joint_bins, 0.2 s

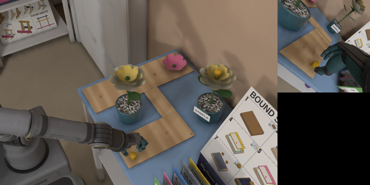R joints -50 -29 -88 132 -10 21 -36, 370 -193 839, 0 0 -100, 100 0 0, 34, tips 13 16 105, 18 63 105, 4 63 105. Torso joints 429. Camera 97 -735 1859, 31 56 -77, 87 -49 -1

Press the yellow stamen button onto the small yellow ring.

128 128 128 128 128 128 128 108 128 128 128 128 128 128 128 128 128 128
